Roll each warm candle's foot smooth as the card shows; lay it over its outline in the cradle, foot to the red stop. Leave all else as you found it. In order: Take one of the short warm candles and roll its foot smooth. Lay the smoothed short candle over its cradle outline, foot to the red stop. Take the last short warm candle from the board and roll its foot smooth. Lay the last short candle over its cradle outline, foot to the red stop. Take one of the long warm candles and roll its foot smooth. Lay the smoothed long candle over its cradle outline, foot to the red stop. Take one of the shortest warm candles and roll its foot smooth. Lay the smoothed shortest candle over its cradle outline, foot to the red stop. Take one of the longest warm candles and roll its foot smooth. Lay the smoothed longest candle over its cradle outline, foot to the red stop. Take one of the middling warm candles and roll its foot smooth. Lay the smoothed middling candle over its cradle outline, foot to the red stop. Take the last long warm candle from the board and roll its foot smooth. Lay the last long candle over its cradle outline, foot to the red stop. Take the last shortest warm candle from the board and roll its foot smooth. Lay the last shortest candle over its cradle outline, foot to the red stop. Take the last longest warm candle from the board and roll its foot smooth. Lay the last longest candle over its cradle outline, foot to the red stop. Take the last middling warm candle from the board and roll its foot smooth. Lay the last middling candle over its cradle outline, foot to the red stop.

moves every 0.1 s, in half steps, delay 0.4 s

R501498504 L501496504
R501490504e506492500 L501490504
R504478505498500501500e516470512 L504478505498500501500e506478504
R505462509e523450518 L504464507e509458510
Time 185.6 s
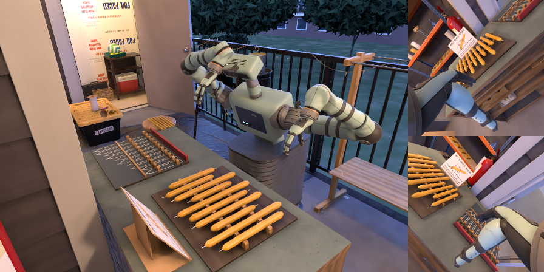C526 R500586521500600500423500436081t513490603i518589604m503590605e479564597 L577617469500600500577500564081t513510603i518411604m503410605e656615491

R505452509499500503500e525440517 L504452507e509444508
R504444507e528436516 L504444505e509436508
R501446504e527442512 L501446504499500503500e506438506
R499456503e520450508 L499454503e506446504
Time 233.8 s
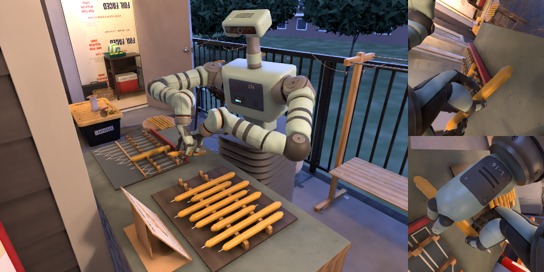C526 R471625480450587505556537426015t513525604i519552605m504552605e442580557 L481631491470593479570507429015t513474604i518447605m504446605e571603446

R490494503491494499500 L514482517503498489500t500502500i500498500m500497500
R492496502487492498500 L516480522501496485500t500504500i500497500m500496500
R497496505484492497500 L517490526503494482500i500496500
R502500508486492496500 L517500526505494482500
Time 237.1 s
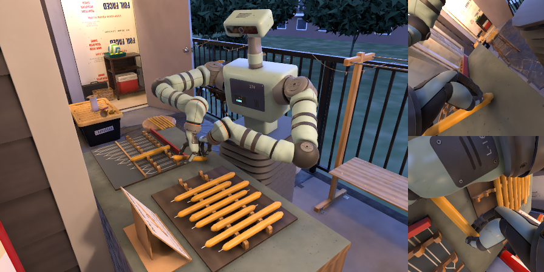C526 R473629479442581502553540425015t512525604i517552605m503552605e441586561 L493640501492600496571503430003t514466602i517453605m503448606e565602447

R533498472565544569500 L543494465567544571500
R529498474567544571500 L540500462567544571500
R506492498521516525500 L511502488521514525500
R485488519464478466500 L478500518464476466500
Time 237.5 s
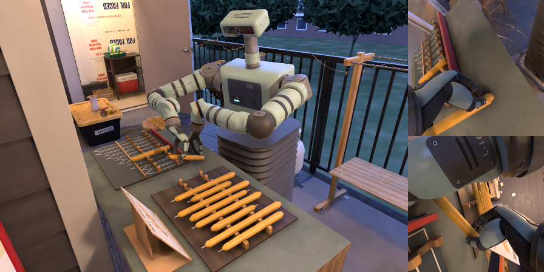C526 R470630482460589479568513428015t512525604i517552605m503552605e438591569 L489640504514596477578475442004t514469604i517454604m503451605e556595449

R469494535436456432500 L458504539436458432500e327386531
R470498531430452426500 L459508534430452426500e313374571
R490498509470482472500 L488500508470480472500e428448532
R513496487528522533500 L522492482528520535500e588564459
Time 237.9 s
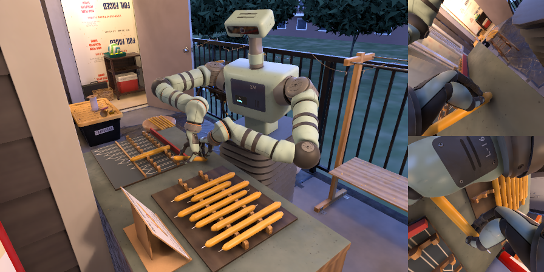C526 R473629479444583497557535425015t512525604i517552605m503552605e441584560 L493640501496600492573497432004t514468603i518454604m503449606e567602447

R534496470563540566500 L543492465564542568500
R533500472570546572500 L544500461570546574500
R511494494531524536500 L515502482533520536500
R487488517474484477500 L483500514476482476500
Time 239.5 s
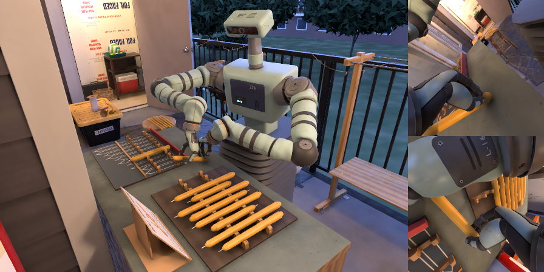C526 R474629479441580502553541426015t512525604i517552605m503552605e443582556 L494640500491600497571504430003t513467603i518454604m503448606e571605446

R527498479554536556500 L535492472556536557500
R534500470570546572500 L546496462572546573500
R520496483552536557500 L529500472552534557500
R497490509498500501500 L494502502496498501500
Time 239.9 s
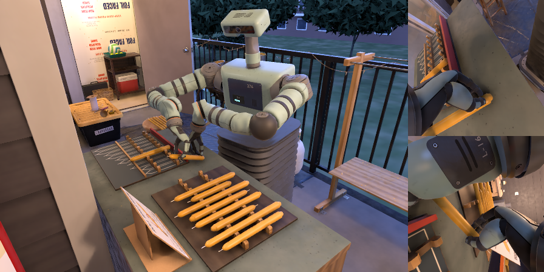C526 R469630483473590465574496433015t512525604i517552605m503552605e437594574 L487641505528590467578458453005t514470604i517454604m503451605e550590452

R478492528450468449500 L469502529450468451500e370418513
R467496534430454428500 L458504539432454427500e316380549
R476498523440460439500 L468506525442460439500
R500496500492498496500 L501498497493496498500
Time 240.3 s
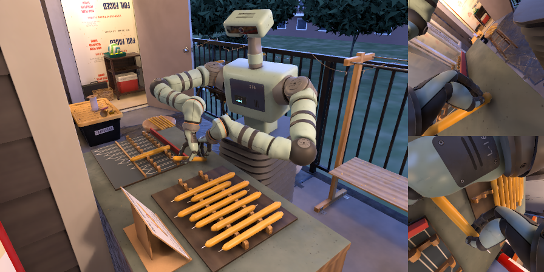C526 R474629479439579505551544426015t512525604i517552605m503552605e444580555 L494640500489599499570507429003t514467603i518454604m503448606e572605446

R523498480546532550500e523430390 L532492477548532552500
R536500469569544570500 L546494462570546572500
R524498477561540564500 L533500466561540564500
R501492504509508514500 L501502496509506514500
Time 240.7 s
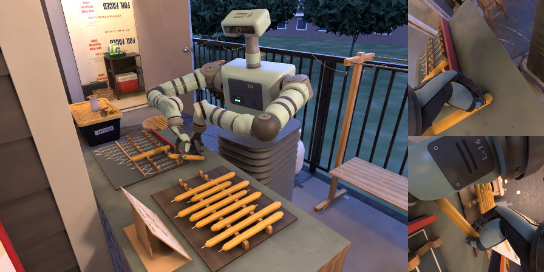C526 R469630483471590468573499432015t512525604i517552605m503552605e436594576 L487641505525592469578462451005t514470604i518454604m503451605e548589453

R483490525457474457500 L474502525457472459500
R469494535433456429500 L458504539434456431500
R473498526434456433500 L464506531435456431500
R495498504481488485500 L494500502482488485500
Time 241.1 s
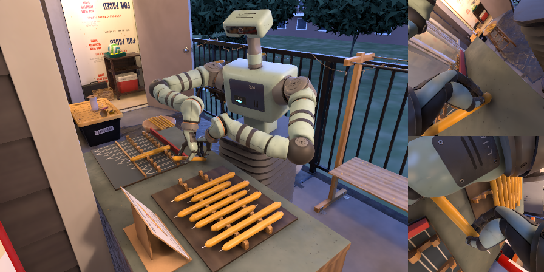C526 R474630478435575510546550427015t512525604i517552605m503552605e445580553 L494640499484599504568514428004t514467603i518454604m503448606e574606446

R518498484539526542500 L527490479539526544500e616586448
R534498470566544567500 L545494464569544570500
R527498474567546571500 L539500464567544571500
R506494498521516525500 L510502491521514525500
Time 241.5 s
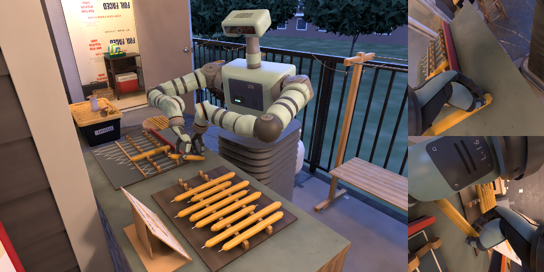C526 R469630483475590464575494434015t512525604i517552605m503552605e436596577 L487641505530589465577456454005t514470604i518454604m503451605e547587453

R485488519464478466500 L479502519466478467500
R469494535436456432500 L460502538437458434500
R470498531428452429500 L461506534430452428500
R490498508470482472500 L489500510472480471500
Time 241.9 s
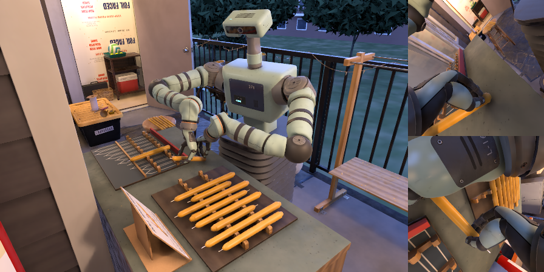C526 R474630478435575511545550427015t512525604i517552605m503552605e446579552 L494640499484599505568514428004t513467603i518454604m503448606e575607446

R515500487529520531500 L523488488531520532500
R531498477543526543500 L537484479544528545500e612584451
R520494485523514524500 L525484488522514522500e551542483
L501488510t499504502i500497501m500499500
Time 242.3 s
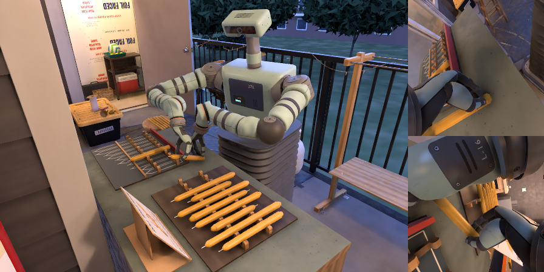C526 R469630483474590464574495433015t512525604i517552605m503552605e436596577 L487641505529590466578458454005t513470604i518454604m503451605e546586454

R488498514499500498500
R493498511
hold
hold
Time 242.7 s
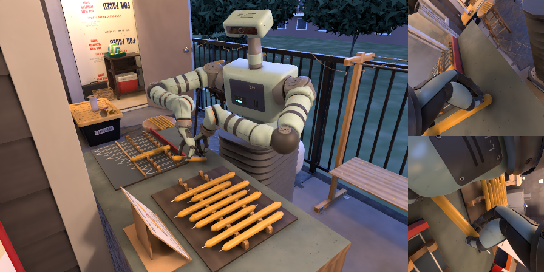C526 R473630479452587487564524427015t512525604i517552605m503552605e439586565 L493639502506598483577485438000t513465603i518454604m503452605e560596448

hold
hold
R503498501 L503496503
R504498499
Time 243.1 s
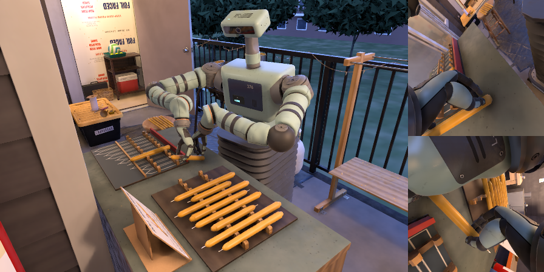C526 R471630481454588487564523427015t512525604i517552605m503552605e439587565 L491639504507598483576484437006t512470605i518451605m503451605e560596448

L503498501
R504496501
hold
L503496501
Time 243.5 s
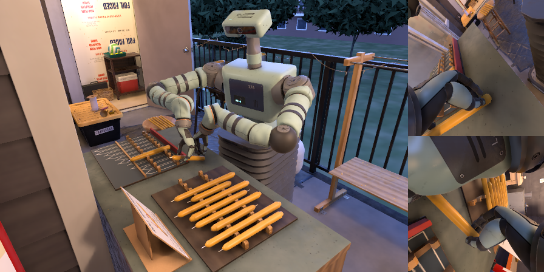C526 R472630481454588487564523427015t512525604i517552605m503552605e439587564 L491638504507598483576484437006t512470605i518451605m503451605e560596447

R503498501507506508500 L505498496507504508500
R505498496523516524500 L509504489521514527500
R511498490533524536500 L513508481533522538500
R515500489536524539500 L514512479536522539500
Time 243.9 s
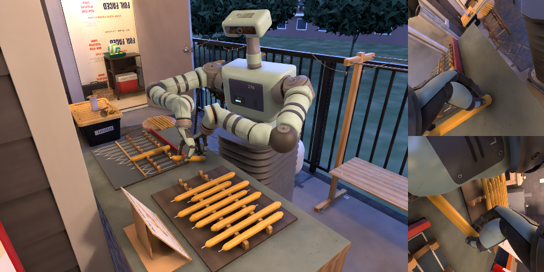C526 R472630480454588487564523427015t512525604i517552605m503552605e439586564 L492638503507598483576484437006t512470605i518451605m503451605e560596447

R507496496514510517500 L505510490514508517500
R493490511470480472500 L488504508470480474500
R478490524440460439500 L470502524440458439500m501503499
R471494528430452426500e443622668 L462506531430450426500t500500499m501505499
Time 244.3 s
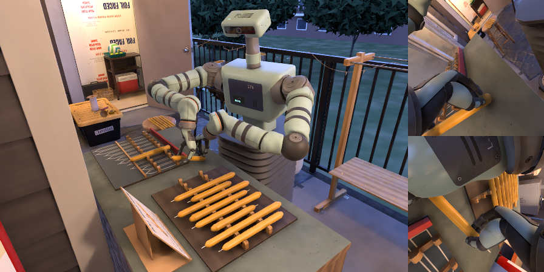C526 R473630480435575513544552427015t512525604i517552605m503552605e448577549 L493640501483598505567516427007t512470605i518451605m503450605e578609446

R480496517448466450500 L475506519449466447500
R501496497503506510500 L507496496505504509500m500502500
R525498479552536557500 L534490476553536559500t500495499e652610442
R534500470570546572500 L545494462568548575500t500494499e693640460
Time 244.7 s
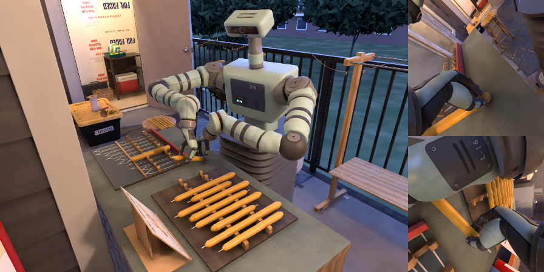C526 R472630480460589480568515428015t512525604i517552605m503552605e437593573 L490641502513597478579476443010t513473605i518451605m504449605e550590452

R522496482552538557500 L531500471550536557500e640598492
R498490507496502501500 L496502501498498501500t500496499e496500501
R479490526450466449500 L469502529452466448500e367414512
R465496534432452427500 L455506538432454427500m500504498
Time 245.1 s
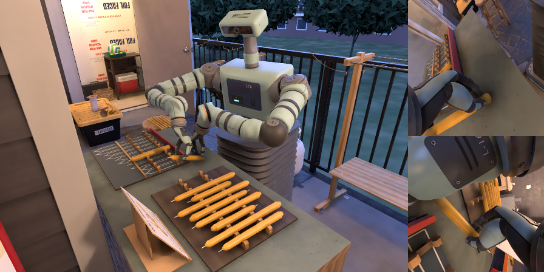C526 R473631479442582501554539426015t512525604i517552605m503552605e444581555 L492641501492600495573502431008t513472605i518451605m504450606e571605446

R474498523441460441500i500485494m500494498 L468506525442460439500m499504498
R500496500492498496500 L503498497495496497500t500493499m500502499
R523498480546532550500 L532492477546532552500m500501500
R536498469568546573500 L546494462568546573500t500493498
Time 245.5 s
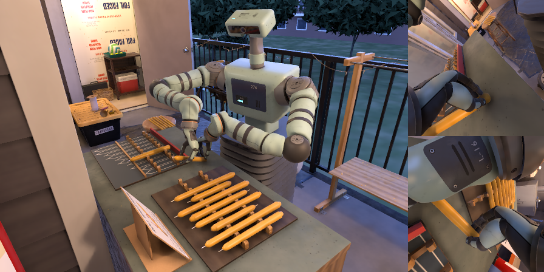C526 R473630480457589482567518428015t512525604i517552605m503552605e437592572 L491641502510597480578480441009t513472605i518451605m504450606e552592451

R527496479561542564500 L535500466559542565500m500502499
R501492504510508511500 L503502495509506514500m500503499e528526501
R480490523457472457500 L474502523459470457500t499497499
R467494534434454431500 L458504539435454429500t499498500m500506499
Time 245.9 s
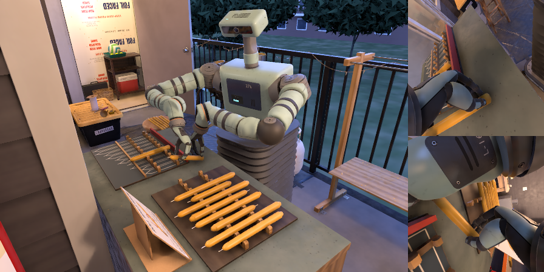C526 R473631479444583498556536425015t512525604i519551605m503552605e443582557 L492641501495600493574499433007t513470604i518451605m503449606e569603446

R471498528436456432500 L464508531435456431500t499497500m500505499
R495498504482490483500 L494500502482488485500t499495499
R520498483537528543500 L527492479539528544500m500501499
R536498469565544569500 L545494464567546571500t499493498m500499500
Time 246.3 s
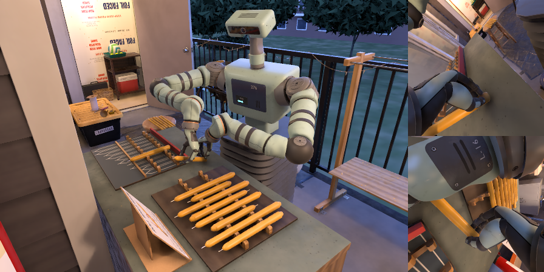C526 R473630480454588485564522427015t512524604i519551605m503552605e437590570 L491641502507598482578484439008t513471604i518451605m503450605e554593450

R530498476567544571500 L539500464565544571500e681630481
R504492499521516527500 L509502489519514525500
R483488520464478467500 L478502518466476467500
R469494535438456432500 L460504538438456432500m501505498
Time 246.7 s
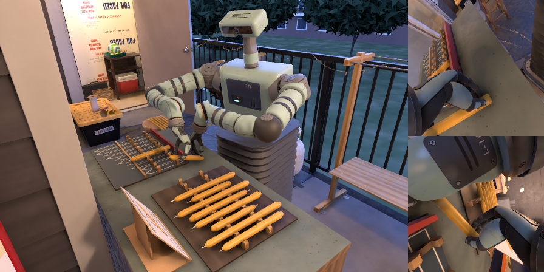C526 R471631481453587486564522426015t512524604i519551605m503552605e441583559 L490641503506598483577485438007t513470605i518451605m503451605e567601446

R470498531432452425500 L461508534432452425500t499497499m501505498
R490498508470482472500 L487502506470480472500t499496499m501504499
R515498487528522533500 L522494482530520534500t499494499m500501500
R535498472561540564500 L544494467563544566500
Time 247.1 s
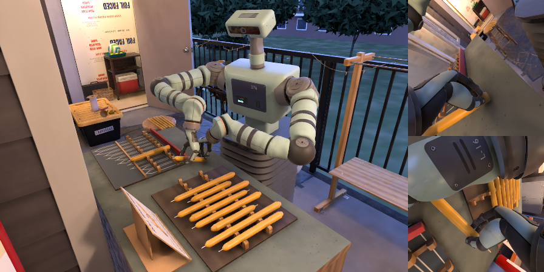C526 R472630481458589481567516428015t512524604i519551605m503552605e438588568 L490641503512597478578478442008t513471605i518451605m503450605e556594449

R531498473568546573500 L542498461568548573500t499495499m499501500e689634472
R510494492536526541500 L517500482534524541500e600574497
R492492515484488482500 L488500514482486483500
R480496528459470452500 L473496534459470452500t499499499m500505498
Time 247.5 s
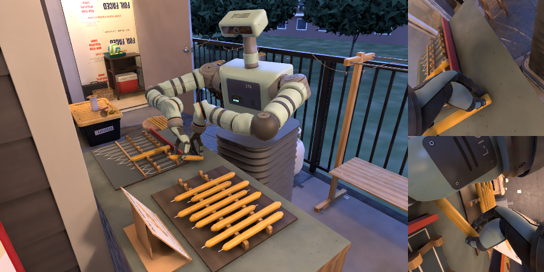C526 R471631481456588483566518427015t512524604i519551605m503552605e440584561 L490641503509598480578480440007t513470605i518451605m504450605e565599446

R480498523471480469500 L478488528471480469500t499499499m500505498
R499500504491494490500 L498486513492496490500
L514490498t500501500
L513494494501500502500t501502501m501500500
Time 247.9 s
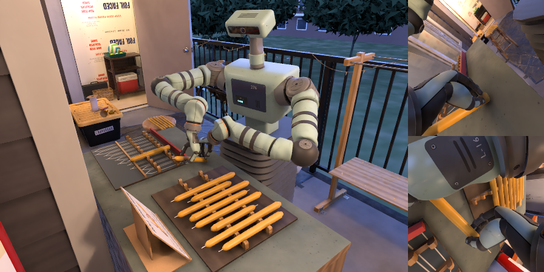C526 R473630479445584497557534425015t512524604i519551605m503552605e440584562 L493641501497599491574496433006t512469604i518451605m503449606e563599447

Rt503520494m501494498 Lt501503501m500498501
Lm500498501
hold
hold
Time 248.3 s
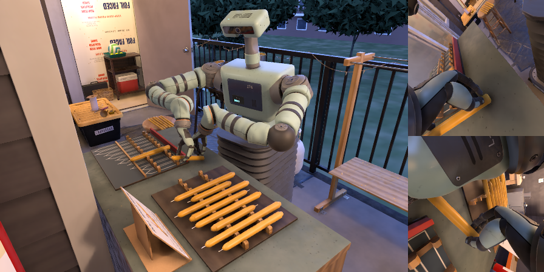C526 R473630480453587487564523427015t512524604i519551605m503552605e439586564 L491639503506598483577484438003t512468604i518451605m503453604e560595447

R501496502 L501498502
R499496504 L499498504
R496498508 L497498505
L497496505
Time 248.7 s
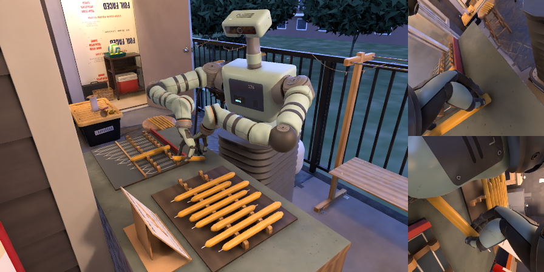C526 R472630481454588487564523426015t512524604i519551605m504552605e439586564 L491639504506598483577484438006t512470604i518451605m503451605e560595447

hold
L501498502
hold
L504496499t500503500i500497500m500497500
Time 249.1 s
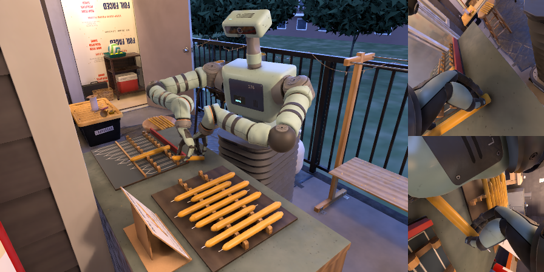C526 R471631481453587487564523426015t512524605i519551605m504552605e438586565 L490639504506598483577484438007t512470604i518451605m503451605e559595448

L509490495t500509500i500491500m500491500
R501494502 L515482487t500510500i500490500m500490500
L521474474499502498500
R503496501502500499500t503520493 L525472460499504496500
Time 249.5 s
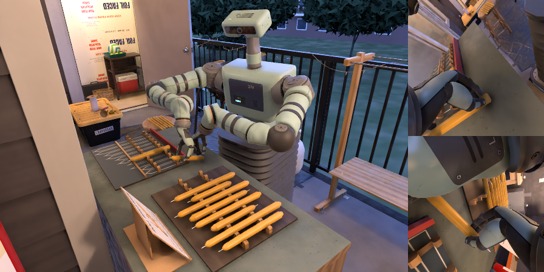C526 R471631481453587487564523426015t512524605i519551605m504552605e438586565 L490639504506598483577484438008t512471604i518451605m503451605e559595448

R498496501504502494500 L517480448498506494500
R492494502509506489500 L508488441495508491500
R485492505516510478500 L503494438494510489500
R477490505520514470500 L499494439495510491500
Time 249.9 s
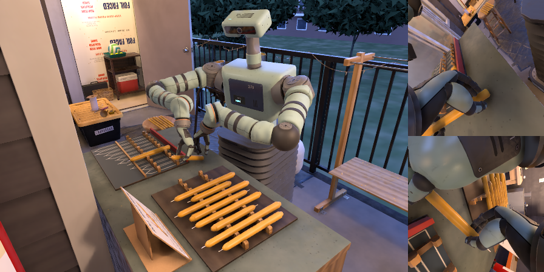C526 R471630481454588487564523427015t512524604i519551605m504552605e438585565 L494634498507598482576483437027t512480604i518441605m503441605e564591445

R473490507523516467500 L499494439495510491500
R467490509524516469500 L501494439492510490500
R448492515519514473500 L501496439492510490500
R426494524514510479500 L501496439495512491500
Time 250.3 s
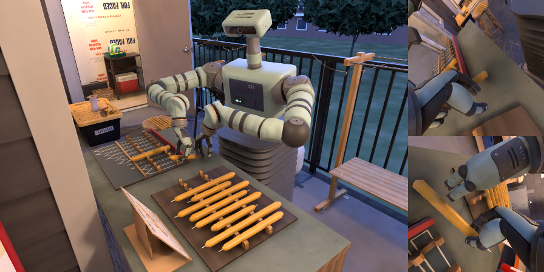C526 R469630482465594498562522425015t513524604i519551605m504552605e438584565 L495633486512597479571477433027t512481604i518441605m503441605e569588442

R402496536512508486500 L500494441495512491500
R391498540509506489500 L500494441493510492500
R397502538506504492500 L500494441493510492500
R412504533505504496500 L501496445493508492500
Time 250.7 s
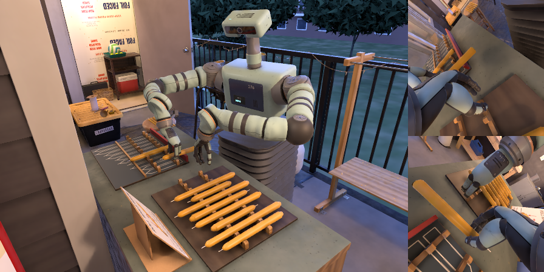C526 R459629485487598516559520422015t513524604i519551605m504552605e437583568 L495633472517595474563469429027t512481604i518441605m503441605e570585442

R442504523504502499500 L504496459496506493500
R469502514502500499500t504521493 L504496473496506495500
R487500506 L503496489
hold
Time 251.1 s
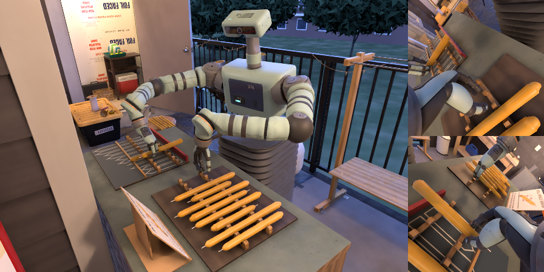C526 R434629494497597522557520420015t513524604i519551605m504552605e435584572 L495632456521592468554462425027t512481604i518441605m503441605e568583442

hold
hold
R503496501
hold
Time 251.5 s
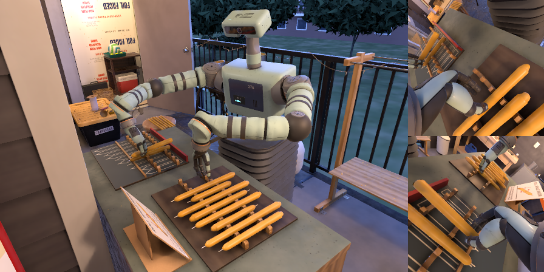C526 R430630496497597523557520420015t513524605i519551605m504552605e435584573 L495632453523591466551459424027t512481604i518441605m503441605e568583442

R506496500 L504498499
R508494498 L506498498
hold
R503496501
hold
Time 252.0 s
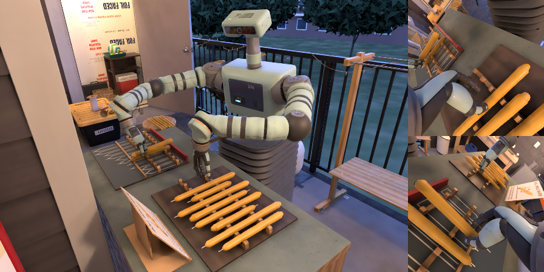C526 R430630495497597523557521420015t514524605i519551605m504552605e435584572 L495632452523591466551459424027t512481604i518441605m503441605e568583442

hold
R503506503499500503500 L503508497
R503518503497500505500 L506520492
R503528501496498506500 L509526489
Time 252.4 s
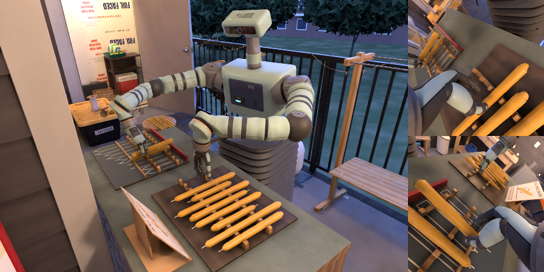C526 R430630495497597523557521420015t514524605i519551605m504552605e436584572 L496632452523591466551459424027t512481604i518441605m503441605e568583442

R504534501494498506500 L509528489
R503530503496498506500 L508520493
R501518504 L506512498
R503512503 L504504499
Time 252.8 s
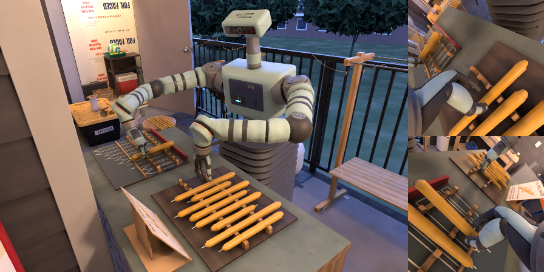C526 R430635495494598521557521420015t514524605i519551605m504552605e435586573 L497637450523591466551459424027t512481604i518441605m503441605e569585442

R503506501
hold
hold
Rt502516494i498489496m500496498 Lt500497500i500502500m500503500
